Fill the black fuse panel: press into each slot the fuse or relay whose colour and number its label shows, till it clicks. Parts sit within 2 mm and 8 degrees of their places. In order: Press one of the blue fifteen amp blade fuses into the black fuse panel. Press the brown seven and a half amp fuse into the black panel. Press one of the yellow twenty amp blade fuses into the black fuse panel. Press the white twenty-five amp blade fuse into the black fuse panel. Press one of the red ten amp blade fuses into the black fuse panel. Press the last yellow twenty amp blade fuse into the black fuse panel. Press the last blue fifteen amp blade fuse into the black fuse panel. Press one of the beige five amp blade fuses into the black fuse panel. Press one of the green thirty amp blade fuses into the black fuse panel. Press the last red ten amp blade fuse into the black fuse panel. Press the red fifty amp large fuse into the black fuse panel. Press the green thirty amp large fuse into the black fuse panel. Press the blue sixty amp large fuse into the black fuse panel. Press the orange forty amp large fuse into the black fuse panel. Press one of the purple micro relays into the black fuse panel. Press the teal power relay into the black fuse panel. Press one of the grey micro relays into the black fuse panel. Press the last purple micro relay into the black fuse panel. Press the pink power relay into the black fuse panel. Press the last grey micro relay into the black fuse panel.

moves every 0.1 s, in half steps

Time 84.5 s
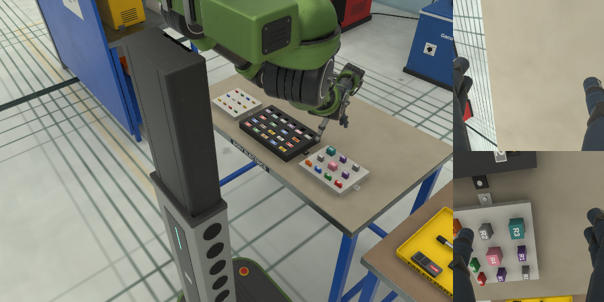C542 R583745545500600500582500558126t500425646i512574647m488574647e558665481 L592735602539588528428548449126t500575645i512426647m488426647e512673545

R499498496 L499498496
hold
hold
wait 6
R502496495502502499500 L499496496502502499500t500499500i500501500m500501500
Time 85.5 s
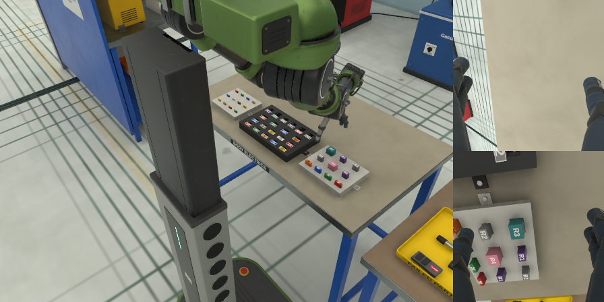C542 R583745545500600500582500558126t500425646i512574647m488574647e558664482 L592735602539588527428548449126t500575645i512426647m488426647e512673545

R522490496505514496500 L499494492503512497500t500491500i500509500m500509500
R545482495508528493500 L501494485504526492500t500488500i500512500m500512500
R569476492512540492500 L502492476507538489500t500489500i500511500m500511500
R584470487516550490500 L501488472509548488500t500489500i500511500m500511500
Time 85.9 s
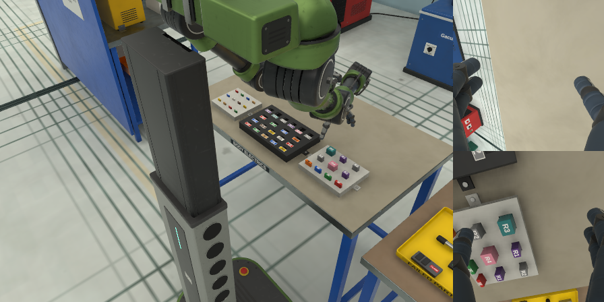C542 R590743545504600504589495546126t500425646i512574647m488574647e559666479 L593735600546586524424552460106t500563646i512439647m488439647e510675544

R594464479517558488500 L498486465512556487500t500489500i500511500m500511500
R599462467517562488500 L492484460512562487500t500489500i500511500m500511500
R600462454515566488500 L485482452515566488500t500489500i500511500m500511500
R597464438515568488500 L478478450517570490500t500489497i500511496m500511496
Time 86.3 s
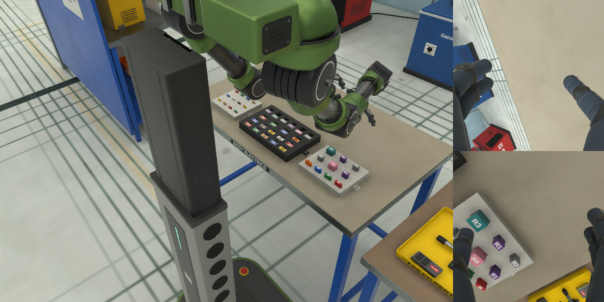C542 R606737540512599509598487513126t500425646i512574647m488574647e563672470 L592732594557581512420559490079t500549646i512452647m488452647e504681540

R590468419513570489500 L470478445520574491500t500489493i500511492m500511492
R580474402512572487500 L460476442521578494500t500488486i500513485m500513485
R567480378508572487500 L451476439524580496500t500488486i500512487m500512487
R552486360505570485500 L442474438525582499500t500489491i500511492m500511492
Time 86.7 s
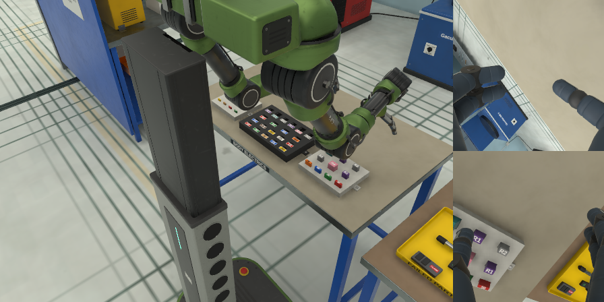C542 R619733525522597509595481475126t500425646i512574647m488574647e562680457 L587729585562578496426560529047t500533632i512469632m488469632e496687533

R537490342501568485500 L431474438529584503500t500489496i500510497m500510497
R524494328497568486500 L420472437530584506500t500490499i500512500m500512500
R511494316495568485500 L411472441532582508500t500487500i500512500m500512500
R502492308491566486500 L403470443534582511500t500492496i500505498m500505498
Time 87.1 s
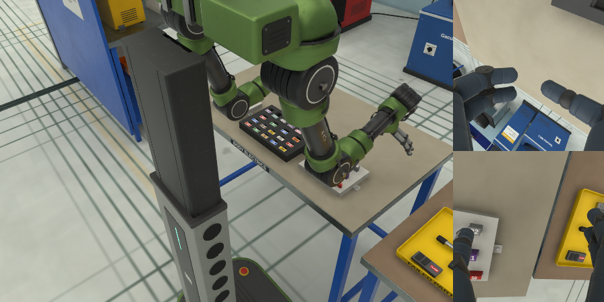C542 R623732499531595498578474443126t500425646i512574647m488574647e553690441 L574725576555582483446551567020t500520630i512482631m488482631e486692526

R496488304489566487500 L397470450534580513500t500497500i500503500m500503500
R490484304487564488500 L393468455536578517500t500495497i500504498m500504498
R488480307486564490500 L388466461537574521500t500486492i500511495m500511495
R488476311487562492500 L388464466538572523500t500497499i500503499m500503499
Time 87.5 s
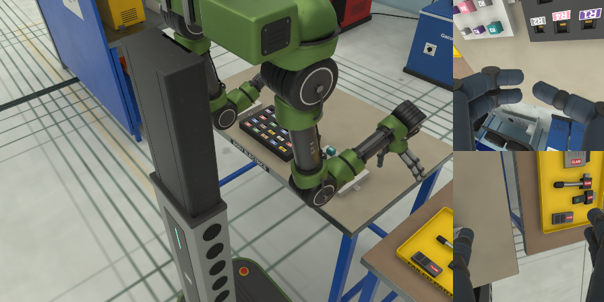C542 R622730468533593482553466422126t500425646i512574647m488574647e540695427 L558720569540590480476531592004t500510624i512489627m488489627e475696519

R489474321487562494500 L388462472538568524500t500492496i500507497m500507497
R490472329488560496500 L388460476537564525500t500507505i500495503m500495503
R490472340489558498500 L392458483535558526500t500506505
R491472350491556499500 L395458486535554526500i500495503m500495503
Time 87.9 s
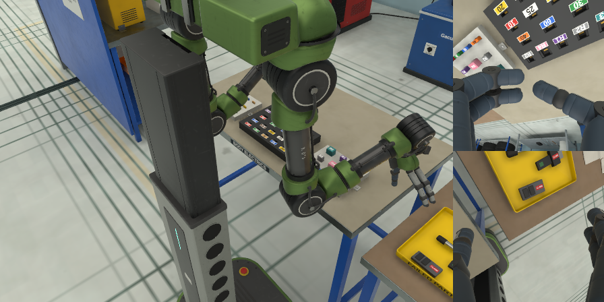C542 R620726441526591467525461412126t500425646i512574647m488574647e533697421 L541714566522597488506511599011t500514628i512486630m488486630e465697512

R490474364491552499500 L401456491533550527500
R492476376494548500500 L408456492530544525500
R488478390494542500500 L416456496528538524500
R489480404496536499500 L427460498524532521500
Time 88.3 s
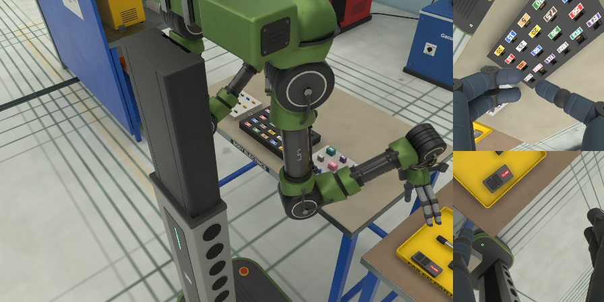C542 R619722422517590459502458409126t500425646i512574647m488574647e530697419 L526707565508600501529497596013t500516630i512485630m488485630e457697506

R489486434496526499500 L449472499518522515500
hold
hold
L496498499501502502500
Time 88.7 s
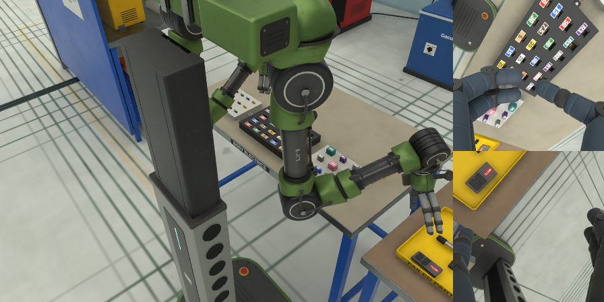C542 R618721416513589456494457410126t500425646i512574647m488574647e530697419 L521705565503600506536493593013t500516630i512485630m488485630e454697504

hold
hold
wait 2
R497498497 L495498498
R495498498
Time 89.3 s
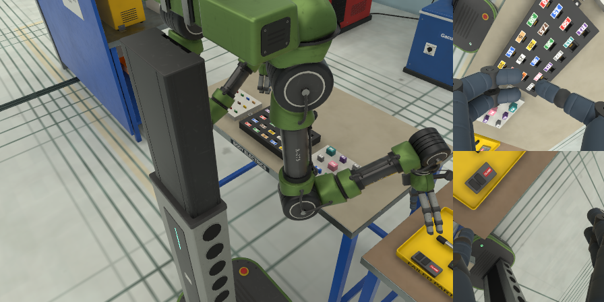C542 R618721416513589456494457410126t500425646i512574647m488574647e530697419 L521705565503600506536493593013t500516630i512485630m488485630e454697504

hold
L496500499
R497498499
hold
hold
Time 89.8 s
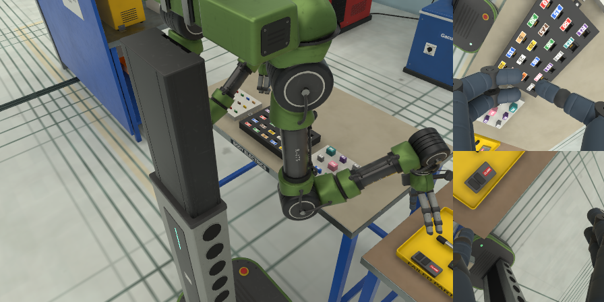C542 R617721416513589456494457410126t500425646i512574647m488574647e530697419 L521705565503600506536493593013t500516630i512485630m488485630e453697504

B500502499
B498506496
R498498501 B496514492
B493522488
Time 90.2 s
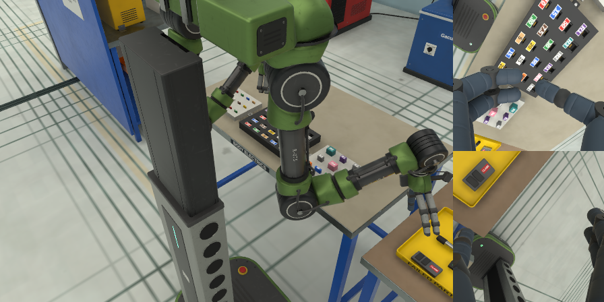C542 R616721415513589456493457410126t500425646i512574647m488574647e527697420 L521705566502600506538493592013t500516630i512485630m488485630e452697506

B491529484
B489536480
B488543476
B487549472
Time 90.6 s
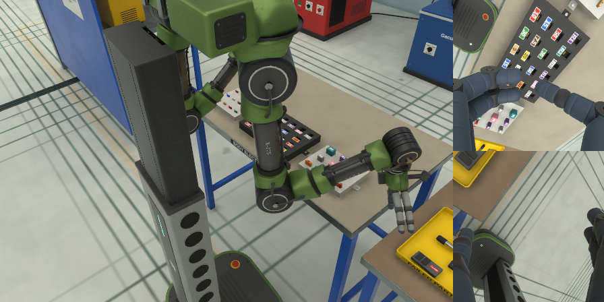C542 R598721418510589455487457411126t500425646i512574647m488574647e513697427 L514705574503600506543493590013t500516630i512485630m488485630e443697516

B485553469
B484558466
B483563464
B482566463
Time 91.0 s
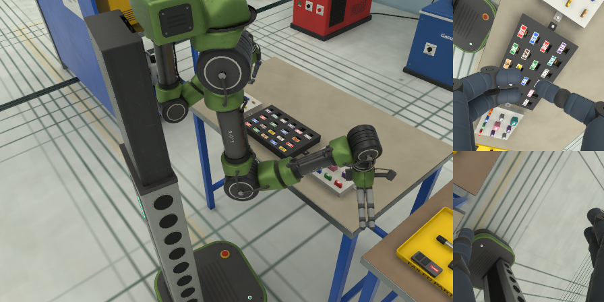C542 R575721422505589455478457412126t500425646i512574647m488574647e492697439 L507705586503600506552493585013t500516630i512485630m488485630e431697535

B481569461
B481571460
B481572459
B481571459
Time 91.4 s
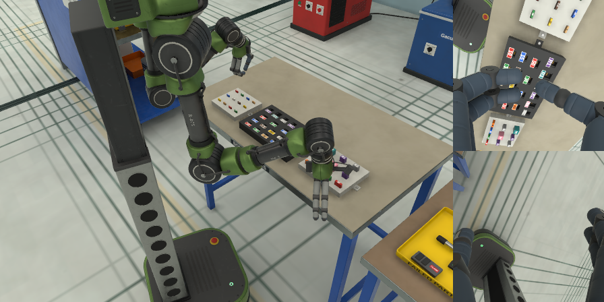C542 R547721431500589454468457416126t500425646i512574647m488574647e468697457 L498705602504600505562493578013t500516630i512485630m488485630e418697560

B481571459
B481570460
B482568462
B483564464
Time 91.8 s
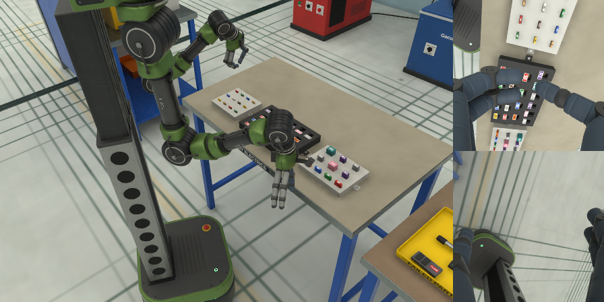C542 R525721441496589454460457419126t500425646i512574647m488574647e445697478 L494705616505600505570493572013t500516630i512485630m488485630e408697586

B483560466
B484556468
B486551470
B488545474
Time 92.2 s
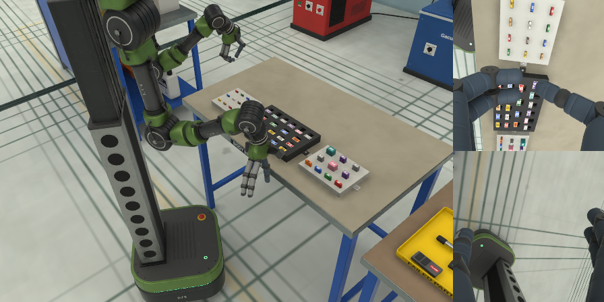C542 R505720453491589455452456424126t500425646i512574647m488574647e429697497 L490705630505600504576493565013t500516630i512485630m488485630e402697608

B489539478
B490533482
B492525485
B495517489
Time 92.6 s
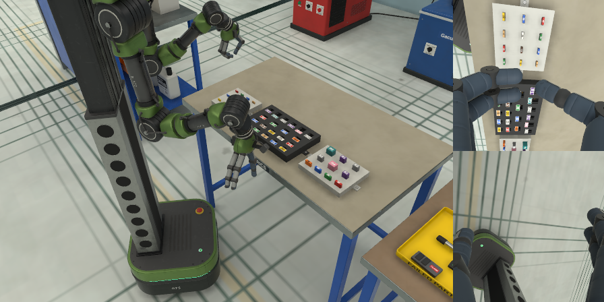C542 R492720462489589455448456427126t500425646i512574647m488574647e420697509 L489705640505600504580494560013t500516630i512485630m488485630e399697621

B497510494
hold
hold
hold
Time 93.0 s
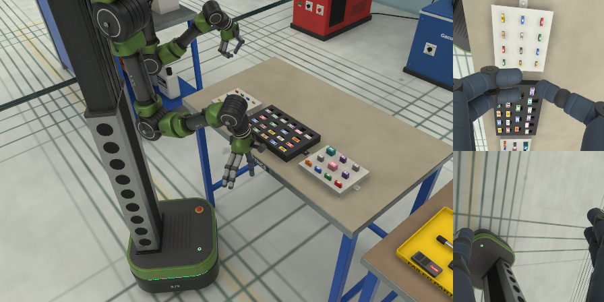C542 R491721462488589456447456427126t500425646i512574647m488574647e419697511 L489705640505600504580493559013t500516630i512485630m488485630e399697624

hold
hold
hold
hold
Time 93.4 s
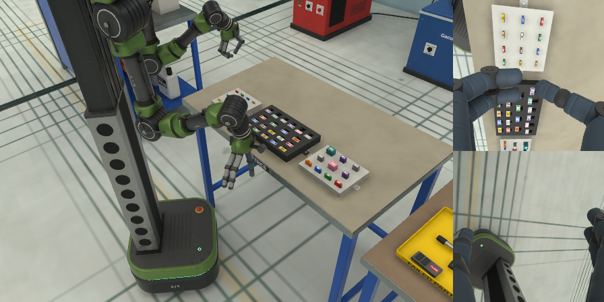C542 R491721462488589456447457427126t500425646i512574647m488574647e419697511 L489705640505600504580493559013t500516630i512485630m488485630e399697624

hold
hold
E499500
E486493
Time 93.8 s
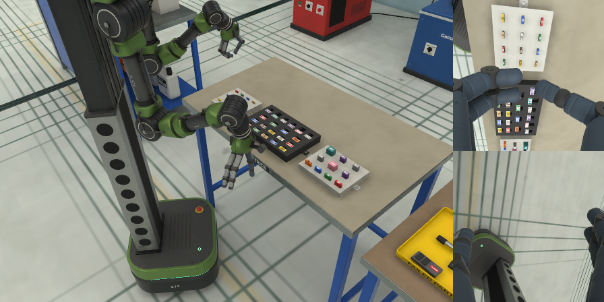C542 R491721462488589456447457427126t500425646i512574647m488574647e419697511 L489705640505600504580493559013t500516630i512485630m488485630e399697624

E462480
E438468
E430464
E446472
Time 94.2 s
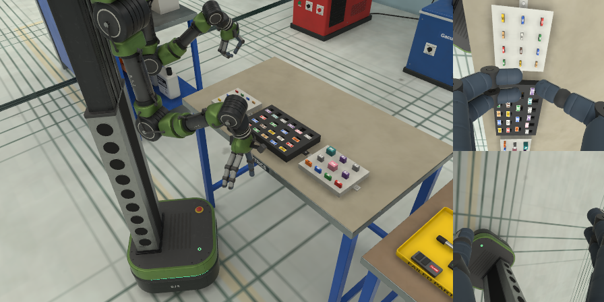C542 R491721462488589456447457427126t500425646i512574647m488574647e419697511 L489705640505600504580493559013t500516630i512485630m488485630e399697624

hold
hold
hold
hold
hold
